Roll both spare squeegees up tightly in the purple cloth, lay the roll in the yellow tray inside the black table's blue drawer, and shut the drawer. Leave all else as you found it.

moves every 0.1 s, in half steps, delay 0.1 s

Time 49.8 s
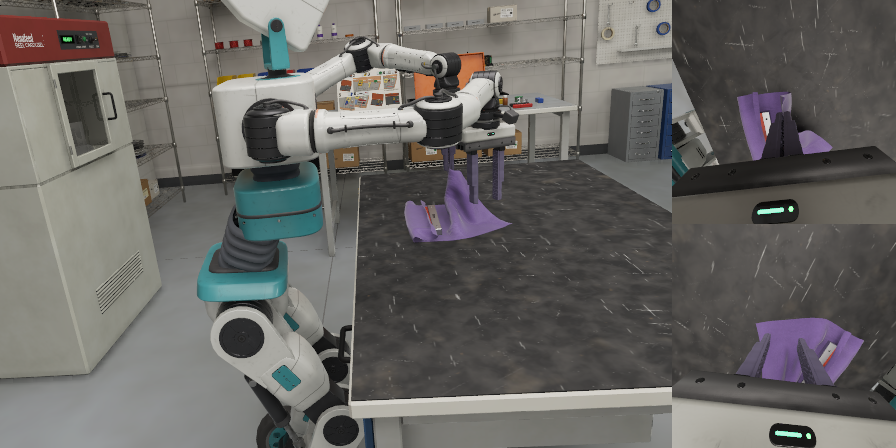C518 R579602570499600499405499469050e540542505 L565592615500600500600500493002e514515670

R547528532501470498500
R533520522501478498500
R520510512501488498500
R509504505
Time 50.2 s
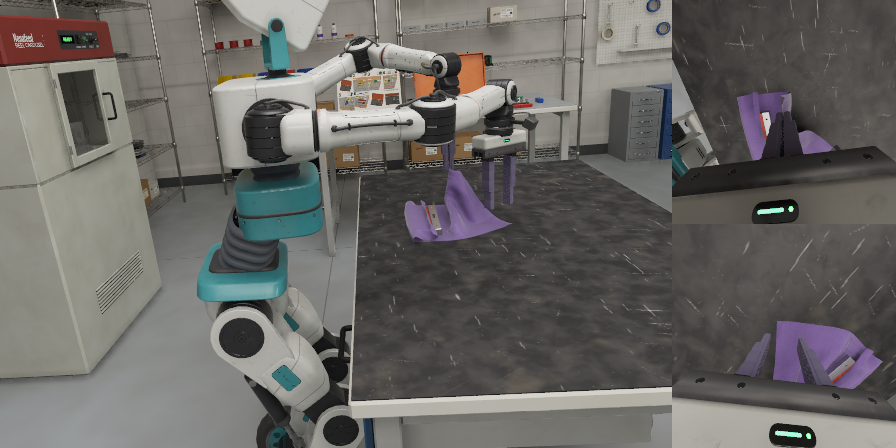C518 R588608576499600499413499451050e540544518 L565592615500600500600500493002e514515670

hold
hold
hold
R500518500502500501504
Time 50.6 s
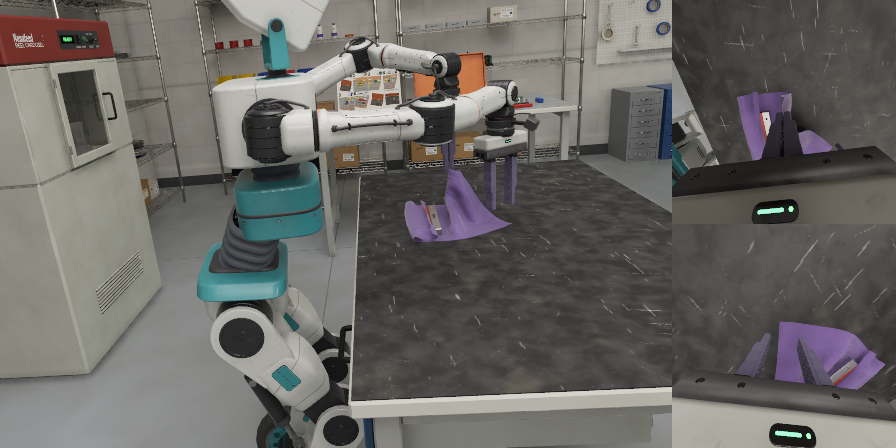C518 R588608576500600499413500450050e540544519 L565592615500600500600500493002e514515670

R499538502
R500542500499500502500
R500536500
R500530500
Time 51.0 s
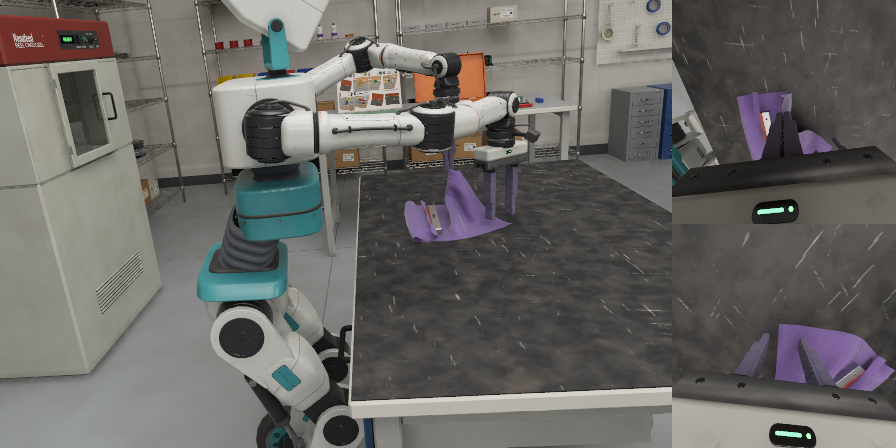C518 R588615576499600500413499450054e540547520 L565592615500600500600500493002e514515670

R500526500500500500492
R500514500
R499510502500500500478
R499510504
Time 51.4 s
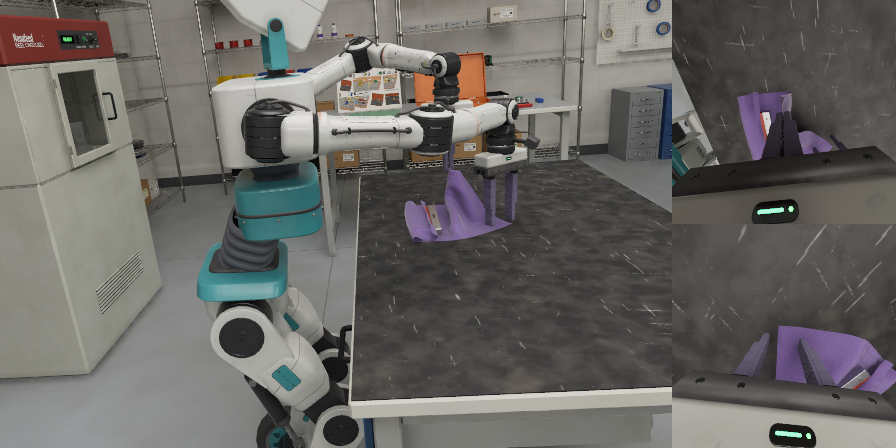C518 R588618576499600499413498450054e539549521 L565591615500600500600500493002e514515670

R499510504502500499471
R503510505
R505510505502500499490
R504510507501500498490
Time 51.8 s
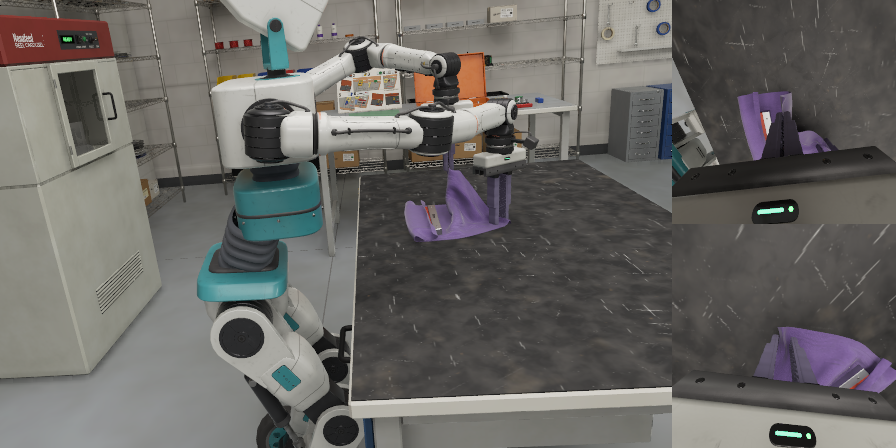C518 R587618576498600499413498450014e539549521 L565592615500600500600500493002e514515670

R504510507501500498493
R502510507502500499493
R503510505502500499494
hold
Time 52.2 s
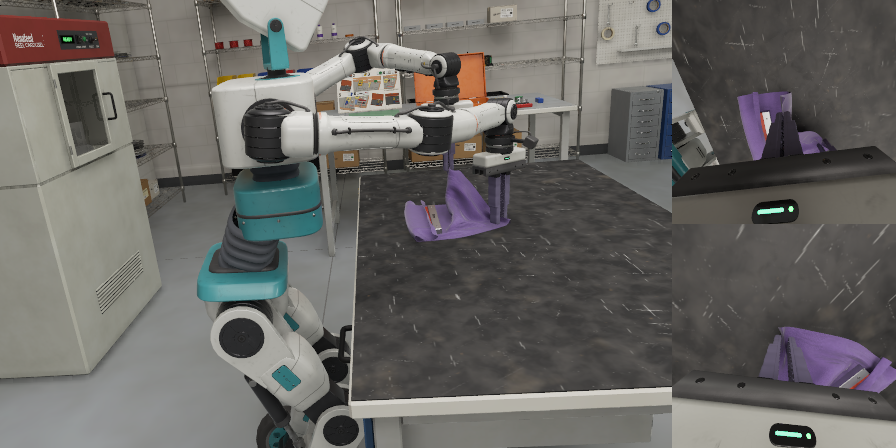C518 R588618577498600499413498450006e539549521 L565592615500600500600500493002e514515670

R501510502502500499495
hold
R501510502502500501500
hold
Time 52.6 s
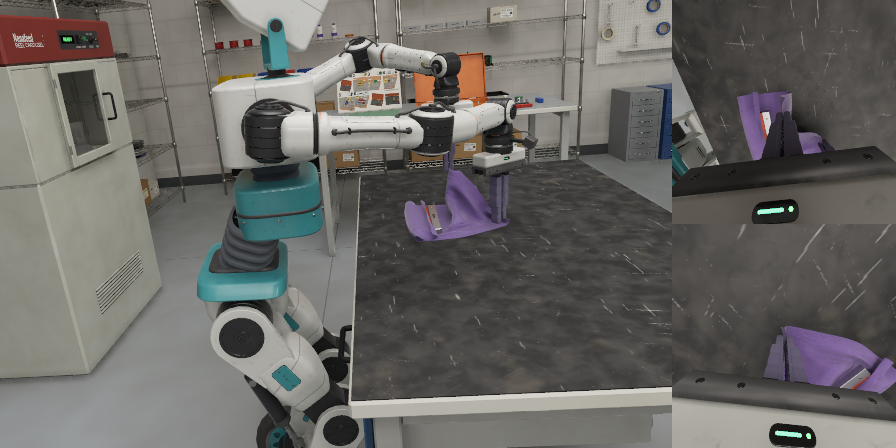C518 R588618577499600499413499450002e539549521 L565592615500600500600500493002e514515670

R501510502
hold
hold
R495496495500508500500
R487478486502518499500
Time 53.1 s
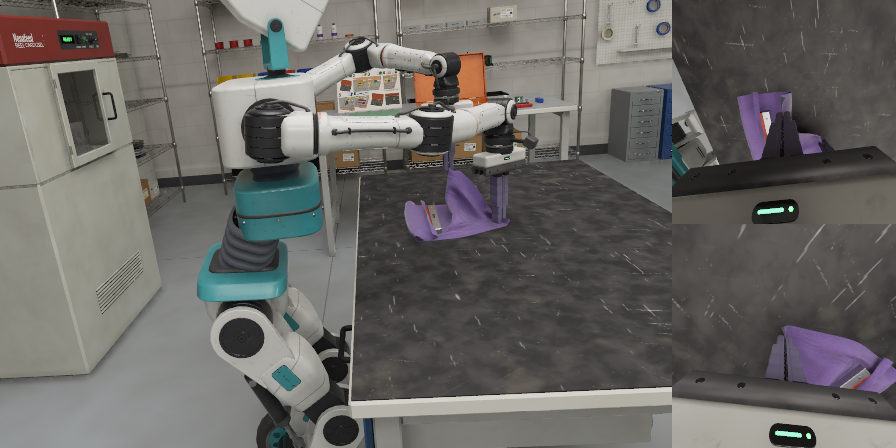C518 R588618577499600499413499451002e539549521 L565592615500600500600500493002e514515670

R481460478502524499500
R475450477500528500500
R470452475500530500500
R464454471500528500500
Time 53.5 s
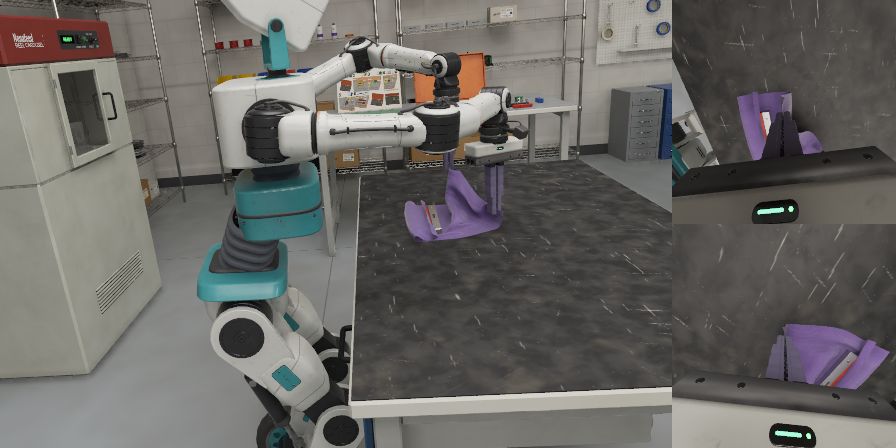C518 R583609572500600500405501469002e540546511 L565592615500600500600500493002e514515670

R457454467499528502500
R451452468499528502500
R445456466499526502500
R443460467499524502500
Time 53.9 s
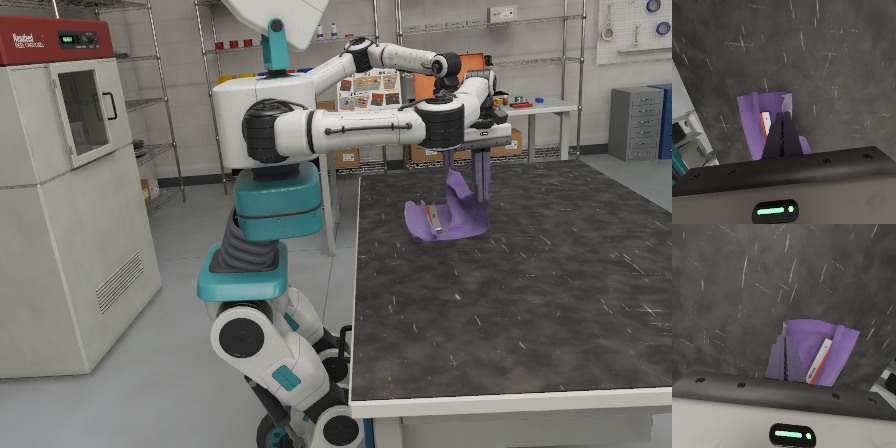C518 R573599565501600501401501490002e540542499 L565592615500600500600500493002e514515670

R445464468499524502500
R445466472499522504500e491478464 L494500500
R437474487500514508500e492470475 L466494501500500506500
R425484500501504513500 L434486505501500513500
